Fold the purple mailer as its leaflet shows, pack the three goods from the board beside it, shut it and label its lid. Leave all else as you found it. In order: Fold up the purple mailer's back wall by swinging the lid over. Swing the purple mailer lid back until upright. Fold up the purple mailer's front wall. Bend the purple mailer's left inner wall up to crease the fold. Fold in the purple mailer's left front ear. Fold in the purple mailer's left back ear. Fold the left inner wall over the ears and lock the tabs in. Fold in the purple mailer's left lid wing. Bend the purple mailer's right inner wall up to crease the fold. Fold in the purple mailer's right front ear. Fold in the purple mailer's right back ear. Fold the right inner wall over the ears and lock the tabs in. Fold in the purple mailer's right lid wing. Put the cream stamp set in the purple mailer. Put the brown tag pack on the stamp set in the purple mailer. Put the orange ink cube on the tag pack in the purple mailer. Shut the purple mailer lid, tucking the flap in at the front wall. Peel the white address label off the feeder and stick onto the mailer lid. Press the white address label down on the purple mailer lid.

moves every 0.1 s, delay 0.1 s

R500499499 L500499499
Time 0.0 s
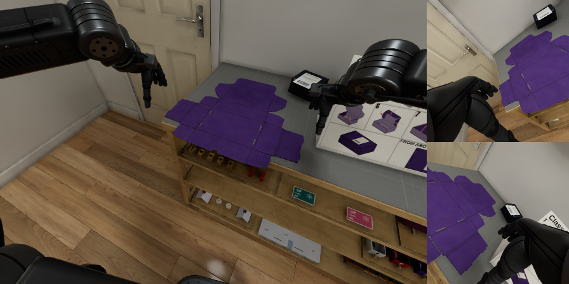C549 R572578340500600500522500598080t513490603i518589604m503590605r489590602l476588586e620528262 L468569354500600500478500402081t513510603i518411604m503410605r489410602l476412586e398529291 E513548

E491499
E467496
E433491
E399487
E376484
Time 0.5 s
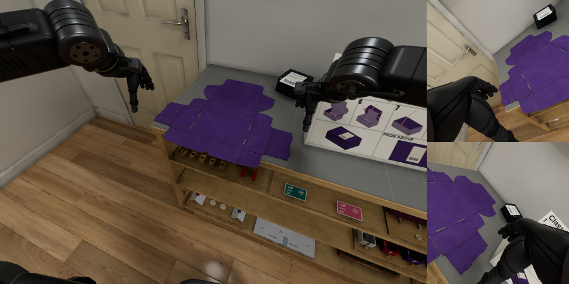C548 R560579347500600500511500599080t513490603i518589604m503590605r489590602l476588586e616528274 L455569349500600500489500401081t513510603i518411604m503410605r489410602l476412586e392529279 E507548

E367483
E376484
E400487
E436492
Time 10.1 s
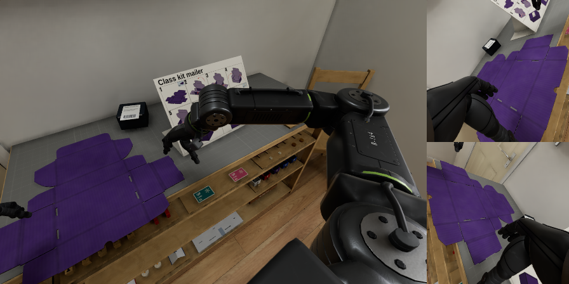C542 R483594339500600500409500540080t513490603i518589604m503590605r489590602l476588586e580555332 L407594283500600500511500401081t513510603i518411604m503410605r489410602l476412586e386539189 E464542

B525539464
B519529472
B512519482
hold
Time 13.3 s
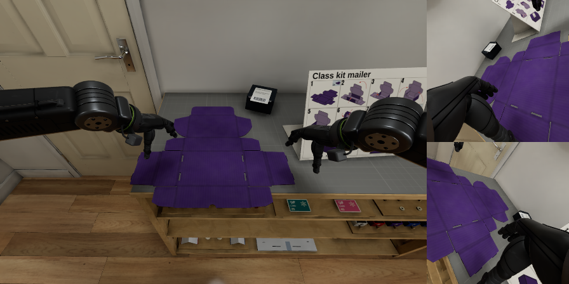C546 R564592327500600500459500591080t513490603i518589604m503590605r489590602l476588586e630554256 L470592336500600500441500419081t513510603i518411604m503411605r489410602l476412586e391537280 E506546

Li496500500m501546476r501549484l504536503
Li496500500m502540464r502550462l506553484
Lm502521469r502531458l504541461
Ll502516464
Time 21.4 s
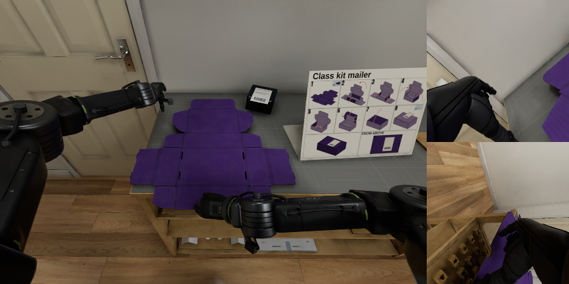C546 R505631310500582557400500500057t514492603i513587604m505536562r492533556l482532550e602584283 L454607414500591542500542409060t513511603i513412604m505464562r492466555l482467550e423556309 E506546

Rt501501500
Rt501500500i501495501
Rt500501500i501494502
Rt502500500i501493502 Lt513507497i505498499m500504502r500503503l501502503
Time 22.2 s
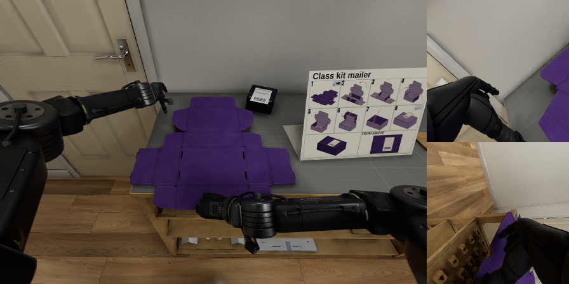C546 R505631310500582557400500500054t516492603i513582606m505536562r492533556l482532550e602584283 L454607414500591542500542409066t528523598i518420607m505468565r492468559l483469554e423556309 E506546

Rt500498500i501495501 Lt514504493i500516500m500502504r500502503l501501503
Rt498499500i501497500 Lt515503493i499516499m500501504r500502504l501501503
Lt513503493i499516498m500501504l501501504
Ri501498500 Lt511501494i498514497m500501504r500502504l501501504
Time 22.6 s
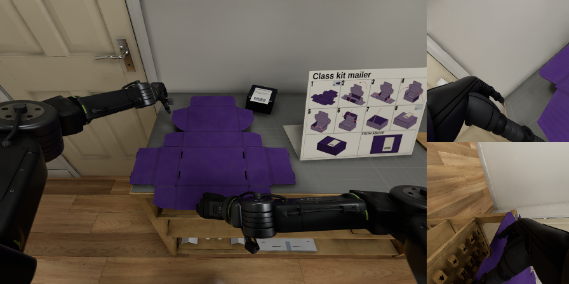C546 R505631310499582557400500500057t514489603i513581606m505536562r492533556l482532550e602584283 L454607414500591542500542409056t545525592i519442608m505470570r492471564l483471558e423556309 E506546

Lt513502491i499510497m500501504r500501504l501500504
Lt513501490i499506498m500501504r500501504l501500504
Lt513499490i500504498m500501504r500501504l501500504
Lt512499491i500504498r500501504l501500504
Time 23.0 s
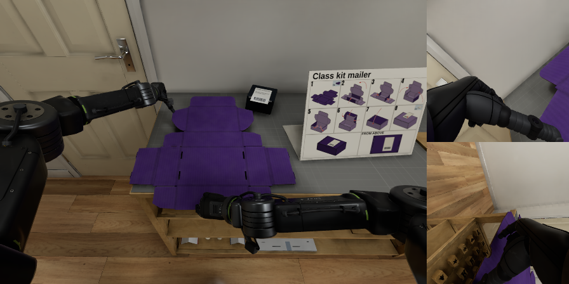C546 R505631310499582557400500500057t513489603i513581605m505536562r492533556l482532550e602584283 L454607414500591542500542409047t562523584i518456605m505471576r492473570l484471563e423556309 E506546

Ri502497501 Lt509498493i500503498r500501504l501500504
Ri502496501 Lt508499492i499503498l501500504
Lt509500488i499503497
R501501500 Lt509498489
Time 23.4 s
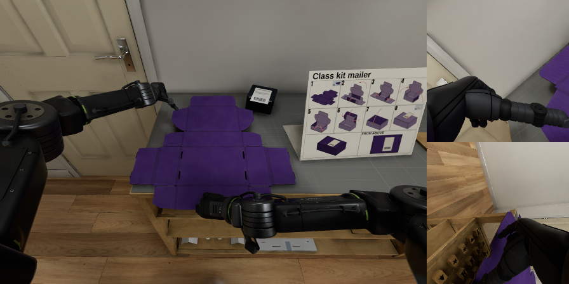C546 R505631310500582557400500500057t513489603i513581606m505536562r492533556l482532550e602584283 L454607414500591542500542409041t576520574i517461602m505472578r492474576l485472568e423556309 E506546

Ri501496501 Lt508497491i500503497
Lt507497492i500503497
L500506498t507496491i500503497
Ri501495501 L499518498t508496487i500503497
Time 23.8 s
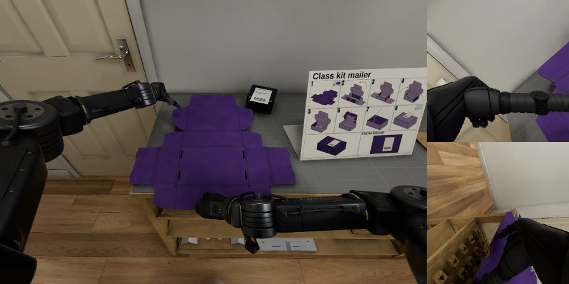C546 R505631310500582557400500500057t513489603i513581606m505536562r492533556l482532550e602585283 L454607414500591542500542409036t586516563i517464599m505472578r492474576l485472569e423556309 E506546

L498531497t508496484i500503496
L497539497t507496484i500503496
L499542497t505497482i500502496e512526501
L502541498t504497482i500502496e516526502
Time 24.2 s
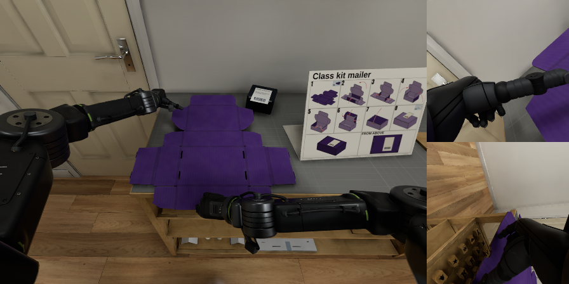C546 R505631310500582557400500500057t513489603i513581606m505536562r492533556l482532550e602585283 L453616414500591542500542409021t598503547i517469594m505472578r492473576l485472569e424561309 E506546

Ri501496501 L508533498t503498484i500502496e518523503
L515523499i499502496e520517504
L524512499i499502496
L534505499i499501496
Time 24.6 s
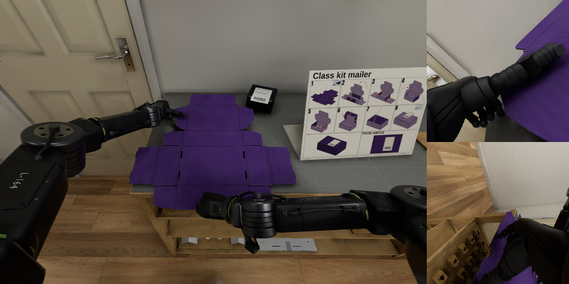C546 R505631310500582557400500500057t513489603i513581606m505536562r492533556l482532550e602584283 L455628413500591542500542409011t603495530i517472588m505472578r492473576l485472569e429569309 E506546

L538501498i500501496
L536499498t499505497i500501496
R501499500i501497501 L526498498i500501496l501499501
R501495500 L515496499l502498501
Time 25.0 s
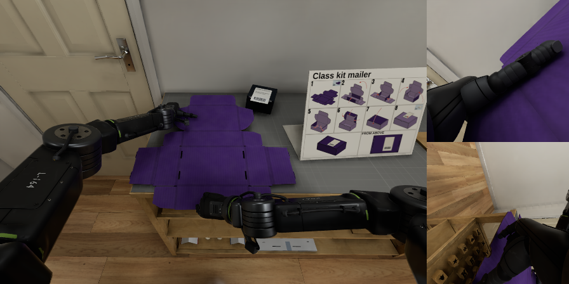C546 R505631310499582557400500500057t513489603i513581606m505536562r492533556l482532550e602584283 L467629413500591542500542409011t603496528i516473583m505472578r492474576l485473569e436571311 E506546

R501492500 L506494499i501500496
R500490500i500498500 L501493499
R500484501i500500499 L500494498
R501475503502501500500i499505499 Li500501501
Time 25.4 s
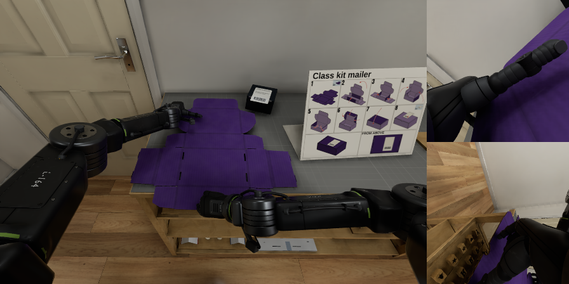C546 R505629310500582557400500500055t513489603i514579607m505536562r492533556l482532550e602583283 L470628413500591542500542409014t602499526i517474578m505472578r492474576l485473569e438570311 E506546

R503469510504503500500i499509498 L500497498i500501503
R507471519506505499500i499508498 Li499501503
R510479530510507499500 Li499500503
R513491541513510499500e502496501 L500499499
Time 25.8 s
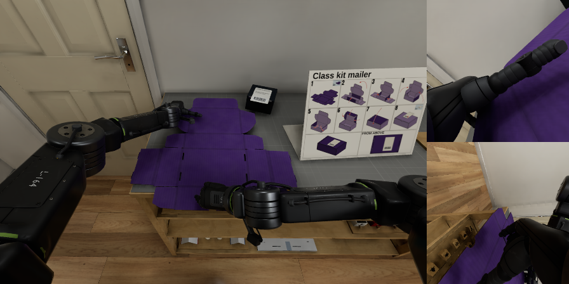C546 R506620313502580559400500502059t513489603i513587605m505536562r492533556l482532550e602579285 L470627413500591542500542409014t602499526i517474581m505472578r492474576l485473569e437570311 E506546

R514501545515510499500 Li499499500
R513509541513509499500 Li500499497
R510517529510507499500 Li501498498
R506524515 Li501500498
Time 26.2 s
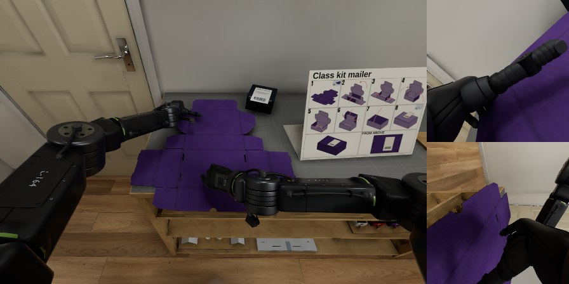C546 R510618328510571570401500513060t513489603i513589604m505536562r492533556l482532550e603578285 L470627413500591542500542409014t602499526i515473581m505472578r492474576l485473569e437570311 E506546

R503530505
R501531500 Li500501500
R500526499
hold
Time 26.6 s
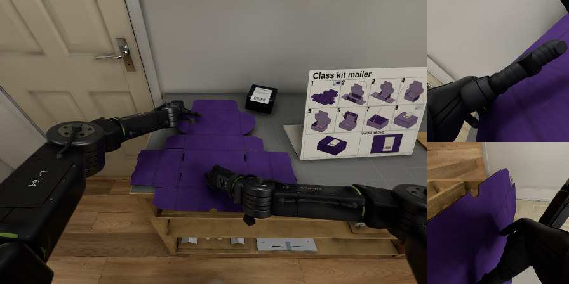C546 R512627332513567573401500517060t513489603i512589604m505536562r492533556l482532550e602585282 L470627413500591542500542409014t602499527i516473580m505472578r492474576l485473569e437570311 E506546

hold
Rt506501501i505500501 Lm500499500
R501506501t508501501i506500501 Li500501499
Ri507500501
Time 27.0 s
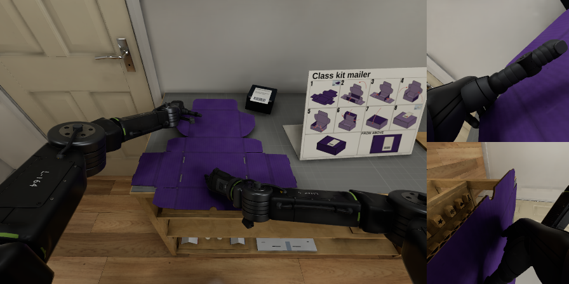C546 R512630332512567574401499517061t507489602i509589603m505536562r492533556l482532550e601587282 L470627414500591542500542409014t602499527i516473580m505471579r492474576l485473569e437570312 E506546

Rt510502501 L501493496499501499500i500502499
Rt511502501i508500501 L504481491497504498500m500501500
Rt512502502i509500501 L506469485495508496500i499502499e475471499
Rt513503502i510500501 L508461480494511495500i499501498
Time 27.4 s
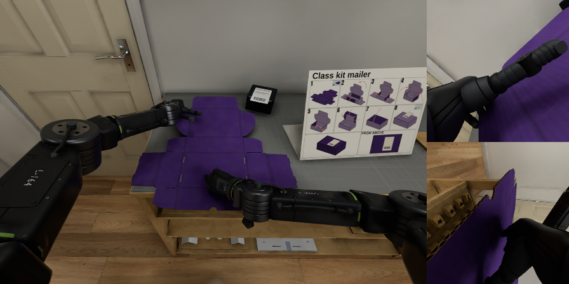C546 R512630332512566574401499517062t508488602i509589603m505536562r492533556l482532550e601587282 L471624412502591541498541409014t602499527i516474581m505471579r492474576l485473569e435569312 E506546

Rt513503502i510500501 L507459476493511495500
Rt513503501i510500501 L506459472493510497500i500501497l501497502
Rt514503501i511500501 L505460469492509498500l500495503
Rt515504502 L503461467492508499500i501501496l500495504e475465489
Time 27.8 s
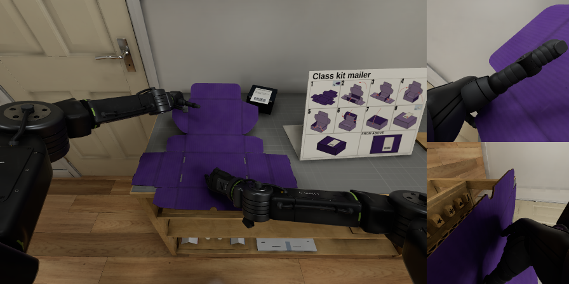C546 R512630333512566574401499517062t509488602i510589604m505536562r492533556l482532550e602587282 L473610404511594533489534407014t602499527i516474580m505472579r492474576l484472569e425557310 E506546

Ri511500501 L502463466492508499500l502498502e475467486
Rt515505502i511500501 L501467463493509500500i501501498l504500500e475471484
Rt516505501i512499501 L500472460493510500500i501501500l504500499e475474482
L500476457494512500500i500501502
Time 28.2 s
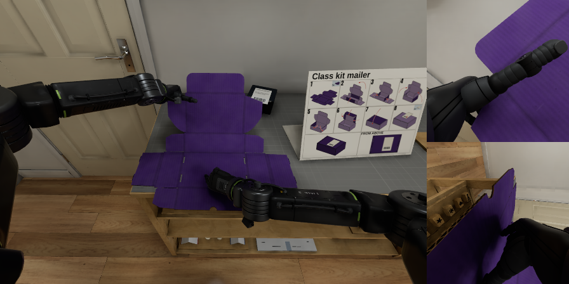C546 R512630333512566574401499517061t510489603i511589604m505536562r492533556l482532550e601587282 L474599392515596524480527406014t602499526i517474578m505472579r492474576l483472571e416546305 E506546

Rt517505501 L500479455494513500500i499501503l503499499
Ri512499501 L500482454494514500500
Rt517505501 L500487453493516500500i498501500
Ri512498501 L501492452494518499500i498501496
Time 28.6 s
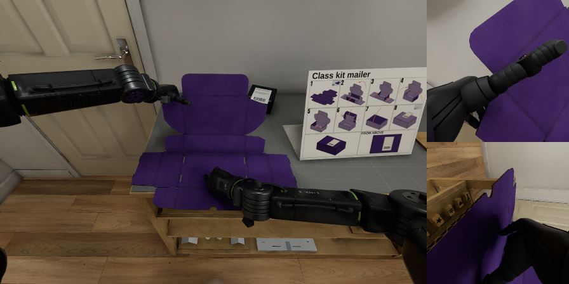C546 R512629333512566574401499517061t510489603i512590603m505536562r492533556l482532550e601587282 L474591377518597515466521408014t602499526i516473583m505472579r492474576l484472569e406540298 E506546

L501497452494520499500i499501495
Rt516506501 L501501453494521498500i500501495
R500509498t515506502 L500505454492522498500i502501495e482506482
Rt513506502 L500509456491522497500e484509484
